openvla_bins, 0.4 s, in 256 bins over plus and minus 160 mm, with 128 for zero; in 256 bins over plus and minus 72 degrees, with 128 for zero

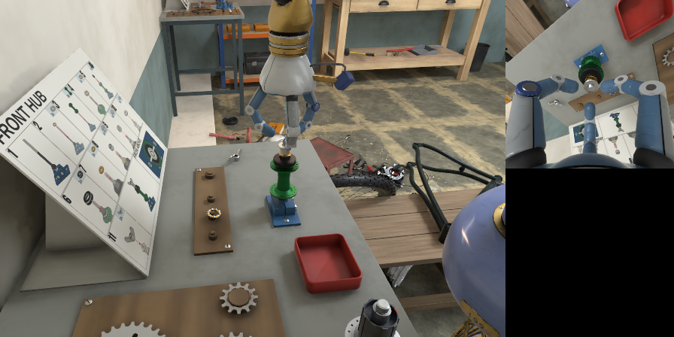R 57 -52 637, 2 84 54, -81 33 -49, 37, tips 0 -26 133, 22 13 133, -23 14 133. Base. Camera 451, -1 -85 -53

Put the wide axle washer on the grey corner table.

129 136 132 128 128 128 47 128 132 128 125 126 128 131 125 128 128 128 128
